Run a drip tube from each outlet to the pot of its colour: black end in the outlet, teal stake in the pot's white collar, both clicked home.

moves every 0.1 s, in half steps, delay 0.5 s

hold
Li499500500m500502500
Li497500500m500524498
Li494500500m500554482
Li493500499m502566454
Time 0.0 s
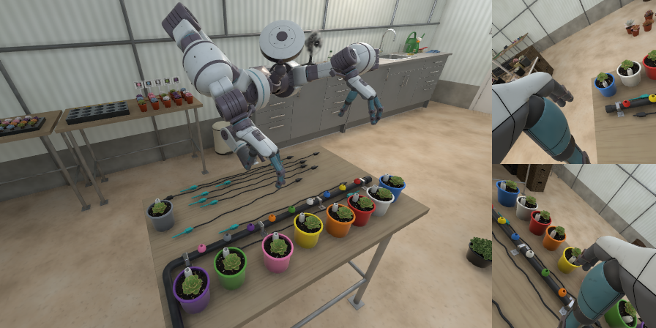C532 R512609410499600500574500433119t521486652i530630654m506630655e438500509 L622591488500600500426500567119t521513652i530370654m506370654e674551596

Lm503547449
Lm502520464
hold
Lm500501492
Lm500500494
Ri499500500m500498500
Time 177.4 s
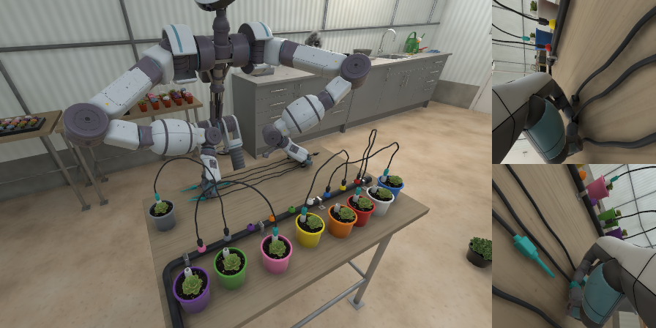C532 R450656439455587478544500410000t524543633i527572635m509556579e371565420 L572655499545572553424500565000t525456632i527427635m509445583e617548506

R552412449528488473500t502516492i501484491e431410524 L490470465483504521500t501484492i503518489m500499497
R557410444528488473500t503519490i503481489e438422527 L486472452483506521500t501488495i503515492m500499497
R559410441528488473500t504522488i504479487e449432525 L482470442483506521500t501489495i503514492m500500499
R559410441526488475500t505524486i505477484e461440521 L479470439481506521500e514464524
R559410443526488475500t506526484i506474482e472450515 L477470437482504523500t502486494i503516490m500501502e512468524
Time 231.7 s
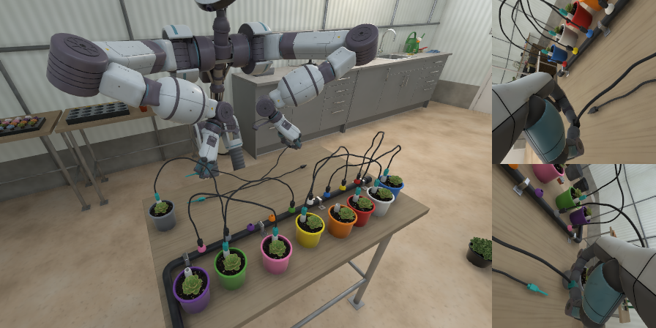C532 R451620431448585498507502400000t524543633i531571636m509556577e393519406 L554627492529587540424495565003t524462633i528434637m509444577e615522501

R543410440506496487500e464458524 L483424436493502509500e499452516
R540408438506496485500e461462523 L479424437491504510500e494456513
R540408434505494483500e459470523 L473424438490504512500e492458512
R535414431507494481500t503513495i502486492e455482524 L464432441490504512500e492466503
R532410428508492474500t503512495e450488527 L454434441486504514500e488466498
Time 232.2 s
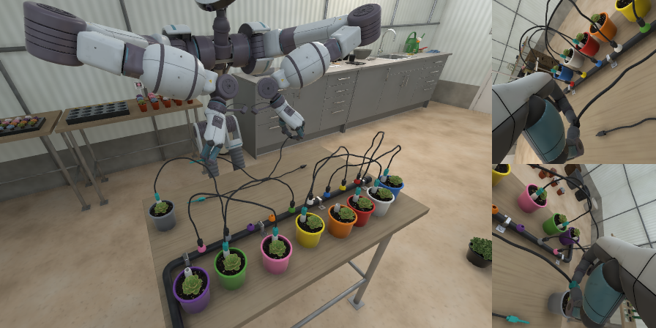C532 R462597416455589500510505401000t524543632i528571635m509556578e384503411 L551607476524591535426494567003t524462633i527434637m509444578e615505505

R528414426509492470500t503514494i501485490e446498527 L440444447485506517500
R522416423510490466500t503516492i501482488e440508528 L427452453483506519500t502484493i504518487
R516428424512488463500t503519491i502480487 L417472467483506521500t502482492i504520485
R508436428514488461500t504522488i505478485 L411486476482506523500t502479490i505522483
R501454435514488461500t504525486i506476483 L405506492482506523500t503476489i506524481
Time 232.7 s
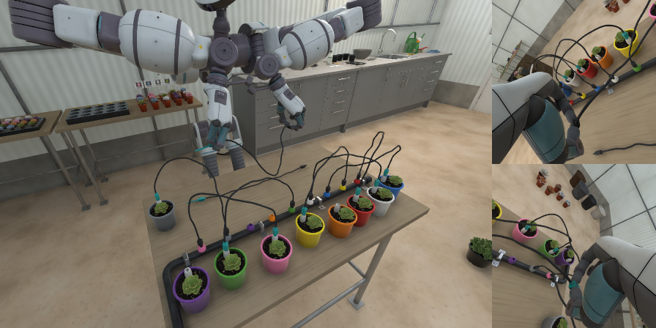C532 R473574400468595503516508402000t524543633i530571636m509556578e375494417 L544588460516595527429492570003t524462633i527434637m509444578e614494508

R496462440514488461500t504526485i506475482 L405518500481506521500t503474487i506526479e478524455
R491470445514488461500 L405528504481506521500t504473486i507527478e476530451
R485480448514490461500 L407536501480508524500e476544451
R483486450514490461500 L413542490480508524500i507527477e480558453
R482496452514488461500 L423552478480508526500e483572458
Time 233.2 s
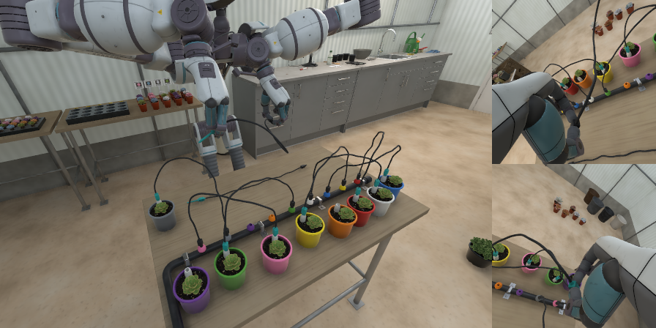C532 R478555381495599511528512405001t525543633i527571635m509556578e361497424 L523580450500599513434491575002t524462633i528434637m509444578e609491503

R482500452514488461500 L436556460480506526500e493578469
R478510451516490461500 L450562446480506526500e503588481
R478516451516490461500 L470562432480506524500e512586496
R475528447516488461500 L487564423481506521500e520582509
R474548443514488463500 L502562418483506519500e523578518
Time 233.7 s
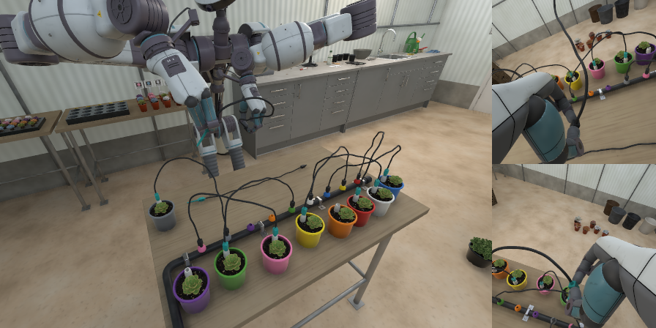C532 R476548369525594523542512410001t525543633i527571635m509556578e349506429 L499588449482598497440492580002t524462633i528434637m509444578e602501490

R472566440514490463500 L514558414485504517500e522568521
R470590442513492467500 L522558413486504514500e520564521
R469606450510494476500 L526554412486504514500e518558521
R473612460506496485500 L530552412486502513500e515556520
R477614469 L532554413488502512500e509556517
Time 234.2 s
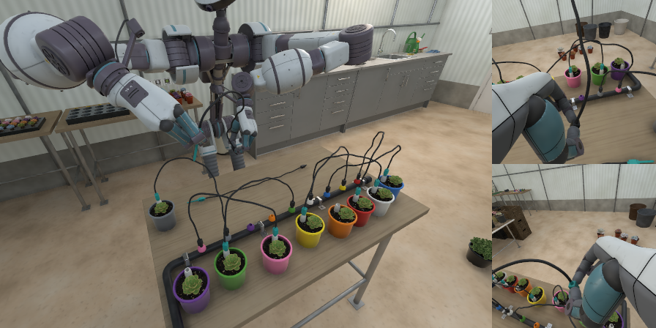C532 R471550357550578538554506416000t525543633i527571635m509556578e343517432 L488603433462591484447493584002t524462633i528434637m509444578e602520486

R477616473502500498500 L532554413488502512500e507556515
R480616475 L532554413488504512500e502558512
R480618475 L530556416488504512500e500560510
R480616475 L531556418488502512500e495562509
R482606479 L527550431488502512500e493564509
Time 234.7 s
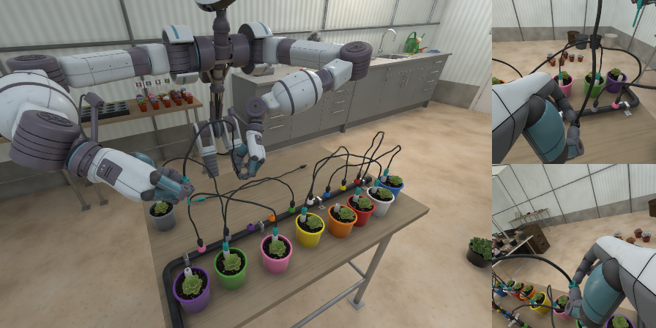C532 R464573344562563547560500420000t525543633i527571635m509556578e346529429 L492616411451584476450496587002t524462633i528434637m509444578e606535490

R486592486e519554495 L520550450490502512500e496566515
R490572491e514556500 L513546471491502510500e497562517
R495550497t504524487i506476483e509548505 L510538488493500505500e496548515
R500532500t503521490i505479486m500500499e507532503 L506528499
R500516502t502517492i504482488m500501497 Lt503476489i506525480
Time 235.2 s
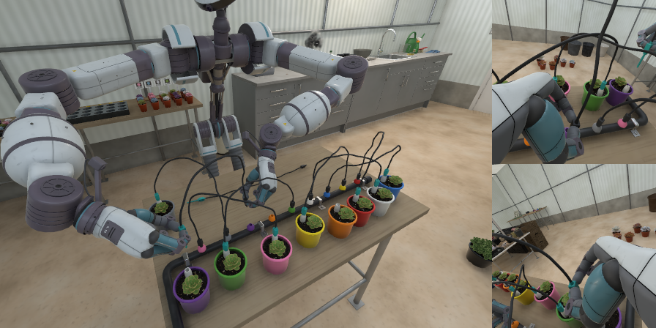C532 R458602338563562547560501420000t525543633i527571635m509556578e351540426 L498628389442576471454499589002t524462633i528434637m509444578e606548491

Rt502513494i503486491 Lt502480491i505522483m500499498
Rt502511495i503487492m500500499 Lt502484494i504519486m500499497
Rm500499502 Lt502488495i504516488m500500499
hold
hold
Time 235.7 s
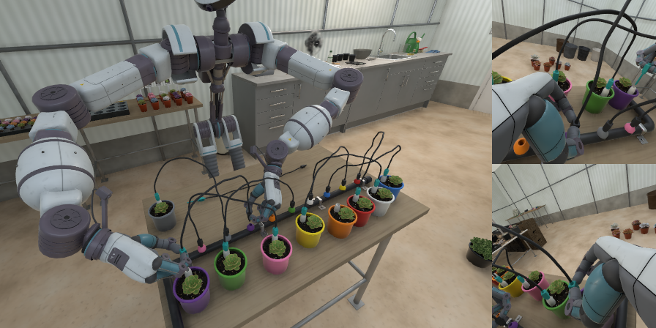C532 R457617336562562547560501420001t525543633i527571635m509556578e355552425 L500637384437571468455500589002t524462633i528434637m509444578e604560494

Lm500500502
hold
hold
R498500498502500500500 L501502496498500502500
R495502497504500501500 L505504491497500505500
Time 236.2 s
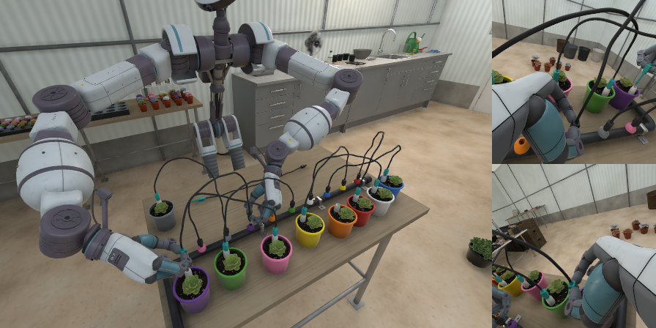C532 R457617336562562547560501420000t525543633i528571635m509556577e355552425 L500637384437571468455501589003t524462633i528435636m509444576e604560494

R498506498e504512501 L505508493
R500508500e502516502 L502508498
R500512500e501518504 L500504500
R498512500e502516502 L498506500
R500510500e503516504
R500510500e503514504 L500502500
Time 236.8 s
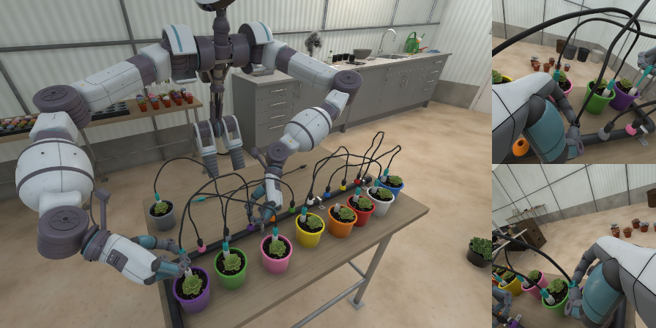C532 R456617336562562548560502420000t525543633i528571635m509556578e355552425 L500638383436569467455501589003t524462633i528435636m509443578e604562495

R500514502e502516502 L500506502
R500514500e503516504 L500508500
R502510500e503516504 L500506498
R500510500e503516504 L500506500
R500514500 L500508502
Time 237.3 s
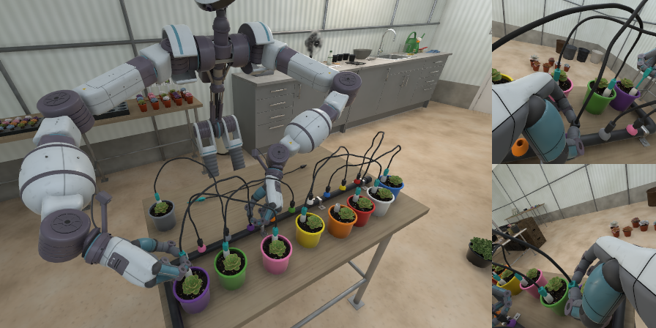C532 R456619336562562548560502420000t525543633i528571635m509556578e356556426 L500639383436569467455501589003t524462633i528435636m509443578e604563495

R500512500 L500508500t501485495i504518487m500501500
Rt502512495i502486491m500500501 Lt502482493i505520484
R500504500t502515493i502483489 Lt502479491i505523482
Rt502518492i502481488 Lt503477490i506524480
Rt502521490i501479486 Lt503474488i506526478
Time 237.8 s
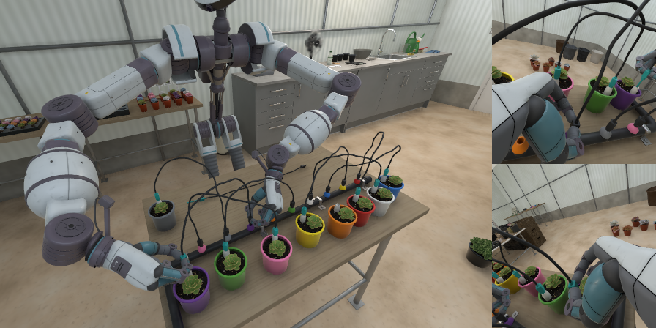C532 R456623336562562548560503420000t525543633i528571635m509556578e357560426 L500640383436569467455501589003t525463633i528435636m509443578e604564495

Rt504523488i504477484 Lt503473487i506527476
Rt505526486i506475482 Li507527476
hold
hold
Ri506475481
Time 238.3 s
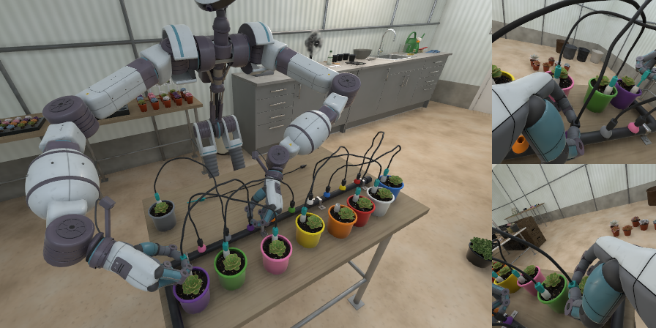C532 R456623336562562548560502420001t525543633i528571635m509556579e357561427 L500641383436569467455501589002t525463633i528435636m509444578e604565495

hold
hold
hold
R500506498 L500506500
R500514498t504522488i505477484m500500499 L500510498
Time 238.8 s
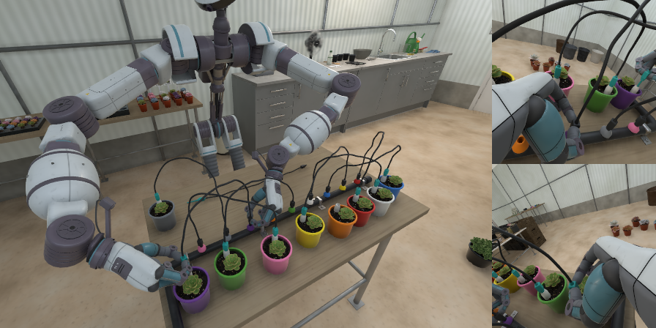C532 R456623336562562548560502420000t524543633i527571635m509556579e357562427 L500641383436569467455501589002t524463633i528435636m509444578e604565495

R500520500t503519491i504481487m500501497 L500512498
R500522500t503515493i503484489 L498516498
R500526500t503517492i504482488m500500499 L498518498
R502532500t503519491i503480487m500499502 L498522498
R502536502t502522489i503478485 L497526496
R502538502t502525487i506476483 L497530496t503471485i506526480
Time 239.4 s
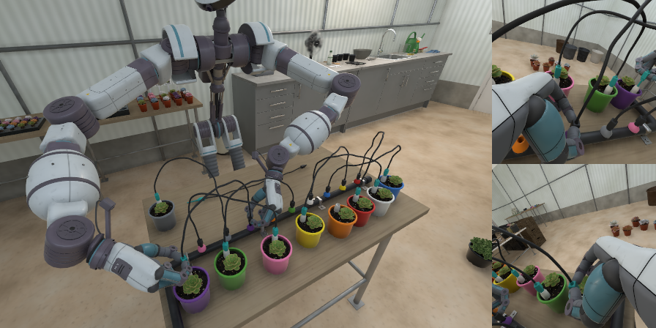C532 R456624336562562548560502420000t525543633i527571635m509556578e357562426 L500641383436569467455501589003t524463633i528435636m509444578e604565495

R502534502t502526486i506475482e507522505 L495524497
R502532502e507526505 L495528497
hold
L497526496
R502508498 L497520496
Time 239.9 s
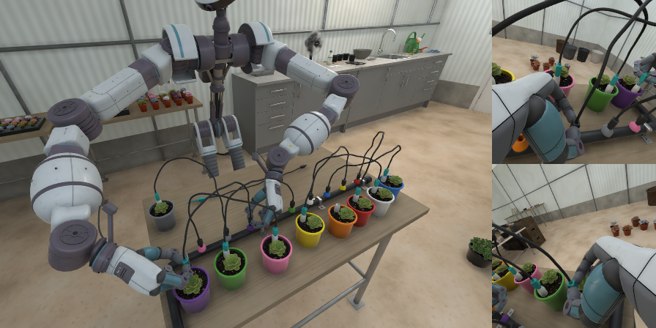C532 R456628336562562548560502420001t527543633i527571635m509556578e359564426 L500643383436569467455501589003t525463633i528435636m509444578e603567496

R502504498 L498514498
R502502498 Le498504498
hold
hold
hold
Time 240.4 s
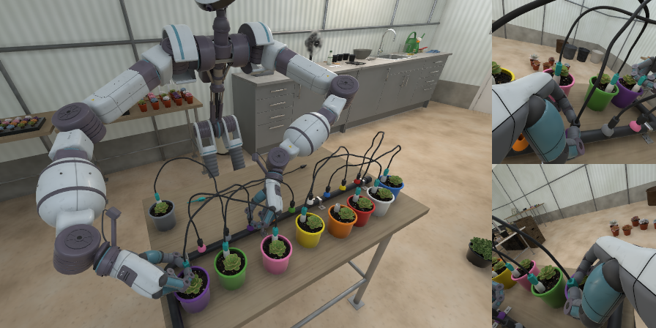C532 R456631337562562547560501420000t526543633i527571635m509556578e360568427 L500643383436569467455501589003t525462633i528434636m509444578e603567496

hold
hold
hold
Rt502523488i506476483
Rt501519490i505479486m500500499
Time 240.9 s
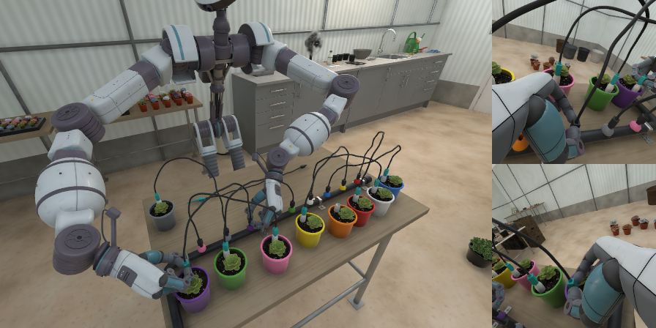C532 R456631337562562548560502420000t526543633i527571635m509556578e359568427 L500643383436569467455501589002t525462633i528435636m509444578e603567495

Rt501516493i504482489m500501497
Rt500511495i503486491m500501498
Rt500506498i501493496m500501500 L497512496t501485493i503515491
Rt501500500i500499500m500499502 L497508496t501500500i500501500
R500502498t501500500i500501500 L498504498t500501500i500499500
Rt500500499 L498502498
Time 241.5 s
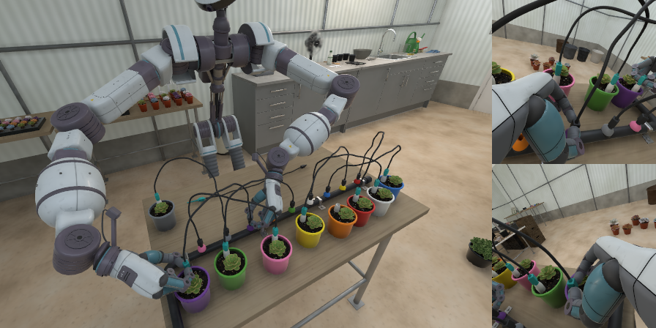C532 R456631337562562548560502420000t525543633i527571635m509556577e360568427 L500643383436569467455501589002t525462633i528435636m509444578e603567496

R500502498t500500499i500501499 Lt499501500i500499500
Rt500499500 Lt500502500i500499500
Rt499495500i499505500m500500501 Lt500505500i499495500m500500501
Rt499491501i499510500m500499507 Lt500508500i499487499m500501507
Rt499493499i499508500m500498510 Li499487499m500502509
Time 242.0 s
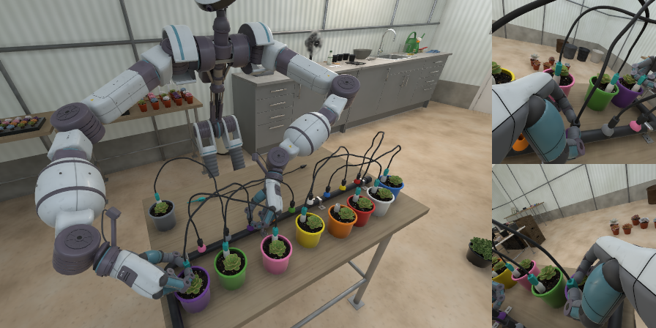C532 R456631337562562548560502420002t526541634i527572636m509556577e359568427 L500643383436569467455501589004t525463633i528433637m509444578e603567496

Rt499498500m500499510 Lt500501500i499492499m500502509
R498500498t499503500i500501501m500500509 L502498502t499497500i499498500m499500509
R481480485499500504500t500505498i501496499m500500504 L513484508t500495500
R467454475494502511500t501512495i502489496m500500499 L525468516502500498500t500495500e524460512
R467418483487502520500t502518492i503483492m500500496 L522460537507500491500t500495500e527436506
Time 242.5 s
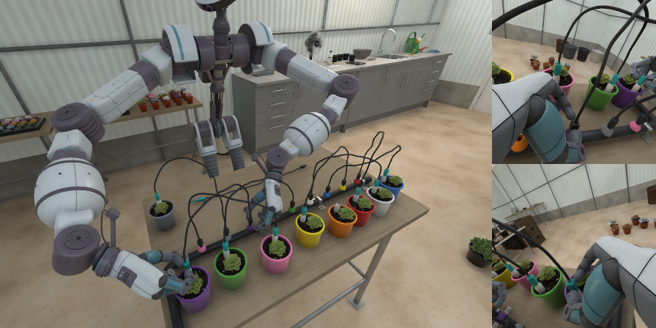C532 R456631336562562548560502420012t525535634i526579634m509555582e359567427 L500643383436569467455501589015t525470633i527424636m509445583e603567495

R481396505481502530500t500497502i499504502m500500502 L504464562511500482500t500496498i501506498m500500499e519424495
R492384524477502534500t499491504 L481482582516500475500t500501500i500501500m501500500e505434483
R499378531476504537500 L470494586516498473500t500501500i500501500e491444473
R504382536478504536500 L462504588518500473500t500500501i500498501e482456465
R509386541478502536500 L464504585518500473500e477462461
